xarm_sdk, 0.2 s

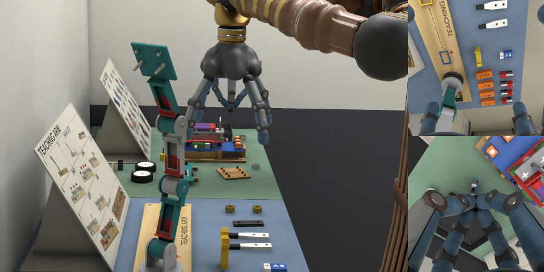R 461 -457 162, 1 -1 -100, 100 2 1, 9, tips 0 -15 178, 14 0 179, 0 14 178, -14 -1 179. L 480 333 287, 0 0 -100, -78 -63 0, 195, tips 0 110 179, 110 0 179, 0 -110 179, -110 0 179. Base. Camera 506 1751 652, 2 -96 -27, -100 -2 2
right.set_servo_cartesian([460.9, -456.5, 161.8, 179.7, 0.6, 91.3])
right.set_gripper_position(38)
right.move_thumb(0.0, -14.5, 178.4)
right.move_index(14.1, -0.1, 178.8)
right.move_middle(0.0, 13.8, 178.5)
right.move_ring(-14.2, -0.5, 178.7)
left.set_servo_cartesian([479.6, 332.9, 286.9, 179.9, -0.1, -51.2])
left.set_gripper_position(850)
left.move_thumb(0.0, 109.8, 178.8)
left.move_index(109.8, 0.0, 178.8)
left.move_middle(0.0, -109.8, 178.8)
left.move_ring(-109.8, 0.0, 178.8)
base.move(0.0, 0.0, 0.0)

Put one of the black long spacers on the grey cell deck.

right.set_servo_cartesian([476.7, -402.8, 180.7, 180.1, 0.1, 91.8])
right.set_gripper_position(0)
right.move_thumb(0.0, 0.2, 169.9)
right.move_index(-8.4, -0.4, 165.0)
right.move_middle(0.2, -7.8, 164.9)
right.move_ring(7.8, 0.4, 164.5)
left.set_servo_cartesian([479.8, 332.9, 286.9, 179.9, -0.2, -51.2])
base.move(0.0, -0.1, 0.0)
